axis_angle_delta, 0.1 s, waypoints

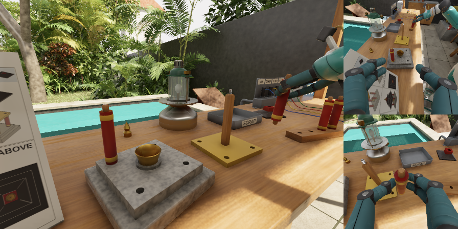R 514 -402 1032, 83 6 -55, 9 -100 2, 16, tips 0 -16 144, 12 16 146, -12 18 146. L 378 174 1140, 36 -77 -53, -91 -42 -1, 63, tips 0 41 145, 12 -40 147, -12 -39 146. Base. Head -14 16. Camera 199 -23 1085, 93 -23 -28, -24 -97 0

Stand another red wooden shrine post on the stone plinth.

right position: -0.3 5.6 0.3; rotation: 0.08 -0.02 1.00 6.0; gripper: 0.2; thumb: 0.0 1.9 -0.9; index: 0.0 -1.5 -0.6; middle: 0.0 -1.7 -0.6
left position: 0.0 -0.1 0.0; gripper: 6.3; thumb: 0.0 -0.1 0.0; index: 0.0 0.0 0.0; middle: 0.0 0.0 0.0
base: 0.0 0.0 0.0
head: 0.8 -0.3
